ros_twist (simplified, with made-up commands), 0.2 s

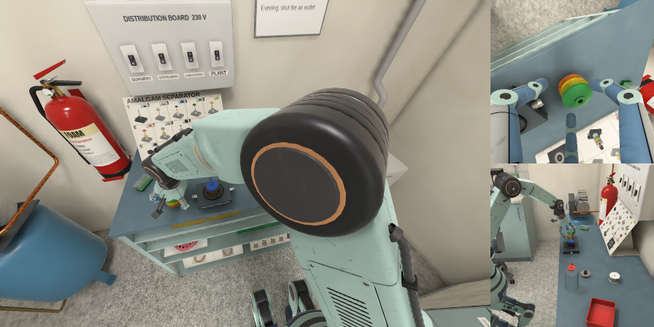R 434 385 60, 29 23 -93, 72 59 37, 73, tips 0 -50 147, 37 18 148, -37 19 148. Base. Head -11 46. Camera 60 194 573, 68 -14 -72, -20 -98 0

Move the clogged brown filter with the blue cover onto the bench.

twist: {linear: {x: 0.001, y: -0.029, z: 0.191}, angular: {x: 0.00, y: 0.00, z: 0.00}}
gripper: {position: 0.078}
thumb: {thumb_x: 0.000, thumb_y: 0.025, thumb_z: 0.000}
index: {index_x: -0.010, index_y: 0.005, index_z: -0.001}
middle: {middle_x: 0.011, middle_y: 0.000, middle_z: -0.001}
cmd_vel: {linear: {x: 0.000, y: 0.000}, angular: {z: 0.00}}
head: {pan: 0.00, tilt: 0.00}
